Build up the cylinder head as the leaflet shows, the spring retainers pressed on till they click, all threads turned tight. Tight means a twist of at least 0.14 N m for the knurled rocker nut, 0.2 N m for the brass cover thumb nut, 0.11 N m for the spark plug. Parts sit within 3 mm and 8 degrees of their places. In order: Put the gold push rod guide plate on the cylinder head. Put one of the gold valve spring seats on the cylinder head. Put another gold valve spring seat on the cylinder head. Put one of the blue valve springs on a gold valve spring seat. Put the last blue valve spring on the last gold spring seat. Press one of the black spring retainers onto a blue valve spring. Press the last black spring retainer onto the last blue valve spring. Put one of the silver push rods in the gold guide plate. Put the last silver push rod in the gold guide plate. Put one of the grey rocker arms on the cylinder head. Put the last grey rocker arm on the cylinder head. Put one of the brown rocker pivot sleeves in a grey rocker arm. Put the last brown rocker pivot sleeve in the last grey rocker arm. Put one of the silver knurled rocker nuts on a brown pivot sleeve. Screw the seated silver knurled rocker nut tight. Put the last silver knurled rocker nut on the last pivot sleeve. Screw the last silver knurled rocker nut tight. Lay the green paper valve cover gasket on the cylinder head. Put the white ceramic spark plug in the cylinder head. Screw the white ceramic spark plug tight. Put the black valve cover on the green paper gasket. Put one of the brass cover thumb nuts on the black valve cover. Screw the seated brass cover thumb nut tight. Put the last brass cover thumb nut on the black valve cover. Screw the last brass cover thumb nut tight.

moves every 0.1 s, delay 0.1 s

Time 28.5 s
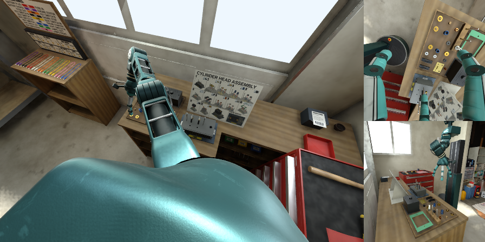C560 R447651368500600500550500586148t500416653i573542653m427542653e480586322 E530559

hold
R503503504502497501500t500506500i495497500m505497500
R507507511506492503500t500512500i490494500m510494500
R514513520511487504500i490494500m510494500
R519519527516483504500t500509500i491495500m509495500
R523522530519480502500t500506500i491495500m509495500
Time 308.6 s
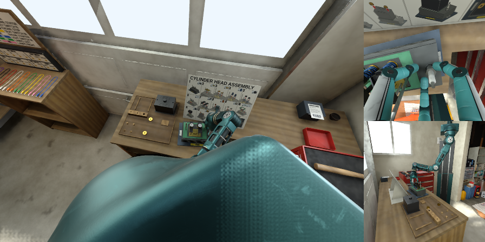C562 R547694336501600501568500427033t500477653i525515654m481511652e517641271 E461561

R500500489500463500500i492496498
R499500498500472501500i492496497
R495502497499487501500t500501500i493496497
hold
hold
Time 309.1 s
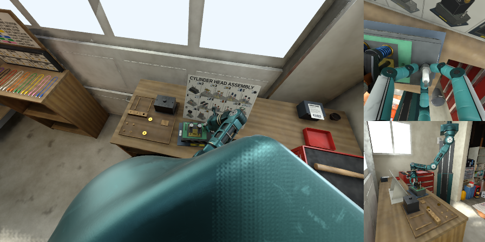C562 R549694334500600501589500455029t500477652i520511652m481511652e521638275 E461561

hold
R493501493501497500500
hold
R493501492t500503500i498499499m502499500
R491501489501497499500t500505500i499500500m504498500
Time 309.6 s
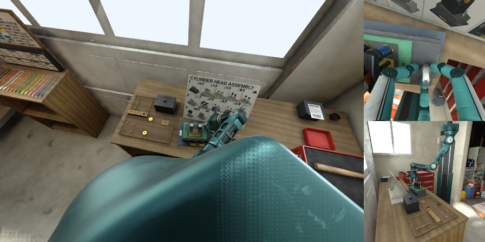C562 R549694335500600500589500455029t500477652i520511652m481511652e522638276 E461561

R490501487i500500501
Rt500505500i499500500m504498500
R491502487t500505500m504498500
R492502487t500505500m504498500
R492502487502498499500t500505500i498499499m504498500
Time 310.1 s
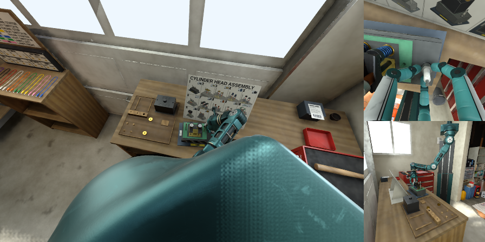C562 R549694334499600499589500454023t500483653i522513653m486508652e521638275 E461561

R492502487502507499500t500506499m504498500
R493502487502515499500t500506499m504498500
R494502489502520499500t500506499i497498499m504498500
R495502492502522499500t500505500i497498499m504498500
R497502495502523499500t500505500m504498500
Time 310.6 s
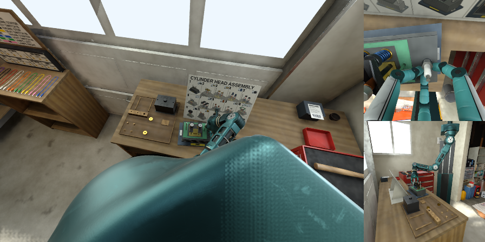C562 R548694333499600499574500433014t500490652i522513653m491505652e519641272 E461561

R498501498501524499500t500505500m504497500
R499501500501524499500t500502499i497498499m503499499
R500501501501524500500t500505497i492495497m507496496
R500501500501524500500t500509495i487493495m511493493
R499500500500524500500t500510495i488493495m512493492
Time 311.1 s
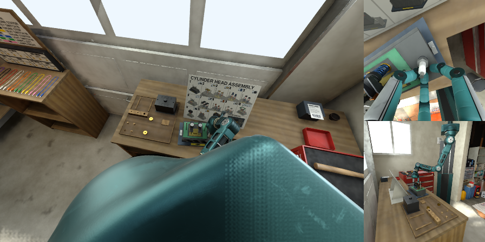C562 R548694333500600501538501408006t500493652i517510651m493504653e513644266 E461561

R499500500500524500500t500502500i502501502m502499500
R500500500500525500500i502501504m503499500
R500500500500525499500t500502500
R501501500500522499500i498499501
R503501501500513500500i496498500
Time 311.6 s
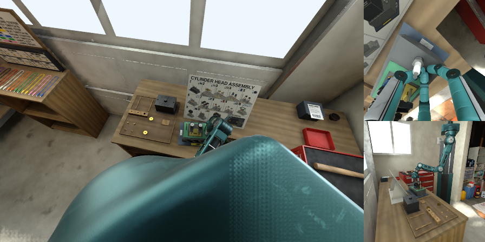C562 R548694333500600501495501400004t500493654i514508653m494504654e509646262 E461561

R504501500500505500500i495497500
hold
Ri495497500
Ri495497500
Ri495497500
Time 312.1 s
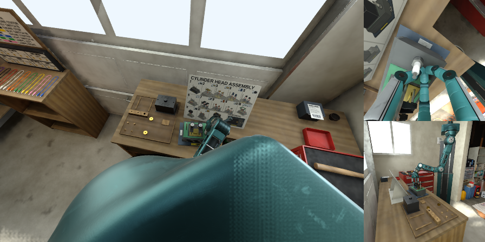C562 R547694333500600501487501401000t500493654i509505653m493504654e508647262 E461561

R501500500500500500500t500506497i495497496m507496496
Rt500509496i492495494m511494494
Rt500511494i489494492m513492492
Rt500511494i488493493m514492491
hold
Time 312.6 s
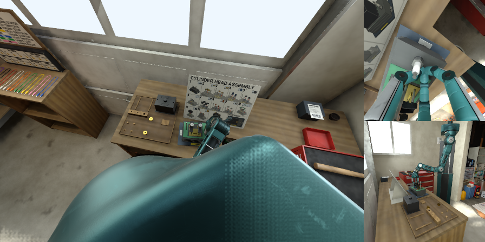C562 R547694333500600501487501401000t500494653i507504652m494504654e507647261 E461561

R500500500t500510494i489494493
Rm513493492
Rt500509494
Ri490494493m512493492
hold
Rt500509495m511493492
Rt500508495
Ri491495494
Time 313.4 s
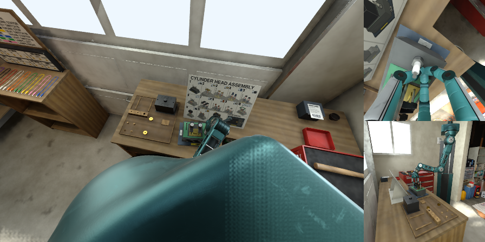C562 R547694333500600501487501401000t500493652i507504652m494504653e507647261 E461561

Rm510494493
Rt500502497i496498496m505497495
Rt500490499i506504499m493504499
Rt500481500i514508501m484509501
Rt500480501i514508502m483510502
Rt500481503m488507502
Rt500484505
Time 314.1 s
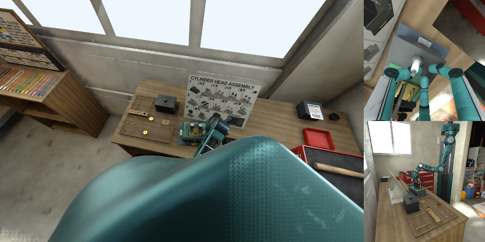C561 R546694333500600501487501401024t500483649i519511652m481511653e508647262 E461561

Rt500486505i501501500m499501500
Rt500486506m501500500
Rt500486506
Rt500485506i499500500m501499500
Rt500485506
Rt500485505
R506500505500495499500t500484505m501499499
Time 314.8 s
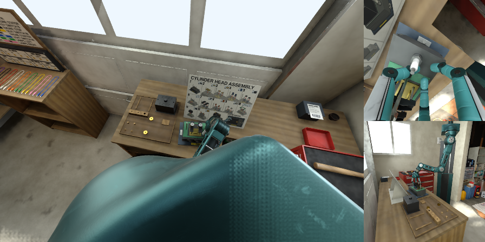C561 R546694333500600501488501401029t500480651i521512652m479512653e508647262 E461561

R508498505500488499500t500484505
R508495505500484499500t500484505i499500500
R507493505500483499500
R505491505500483500500t500487503
R502492501499482501500t500501499
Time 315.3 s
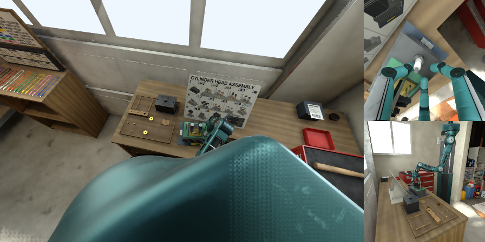C561 R548692333501600502508501400036t500467656i520512652m480512652e510646263 E461561

R500492499500482500500t500510497
R499491499500482500500t500512496
R499491499500482500500
R500492500500482500500t500504499
R500493500499482500500
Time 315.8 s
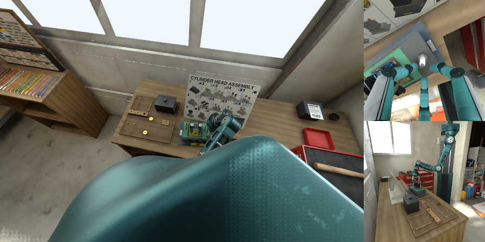C561 R548687333501600501540501408030t500475653i520511652m480512652e514644267 E461561

R500493500499482500500t500501500
R500492500500484500500
R500494500500487500500
R500496500500492500500
hold
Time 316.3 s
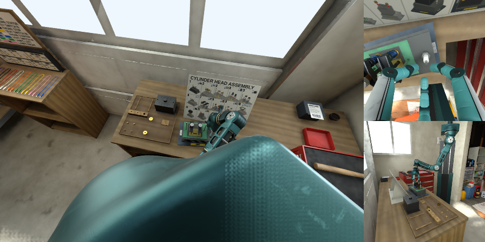C562 R548684333501600501565501424029t500477652i520511652m480512652e517642270 E461561

hold
hold
hold
R499500499500499500500
R500500500
R503501506
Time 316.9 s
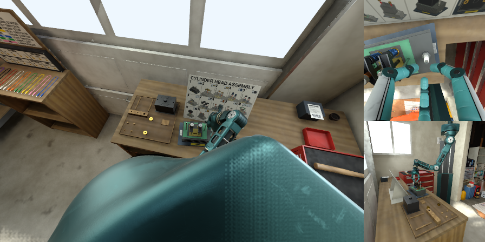C562 R548683333501600501568500426029t500477652i520511652m480512652e518642270 E461561

R507504513
R508510514500500500500
R505515509
R503517504
R501517501
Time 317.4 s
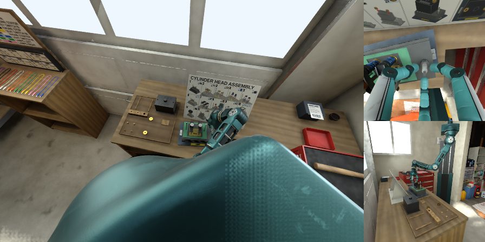C562 R550686337500600501568500427029t500477652i520511652m480512652e520640274 E461561

R500511500
R499505500
hold
hold
hold
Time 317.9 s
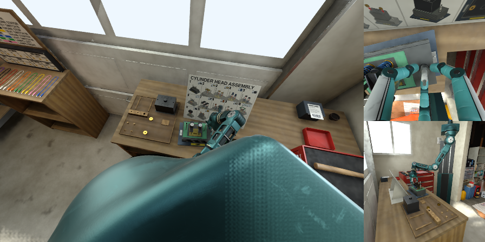C562 R551692338500600501568500427029t500477652i520511652m480512652e520640274 E461561

hold
hold
R499499499
hold
R499499499
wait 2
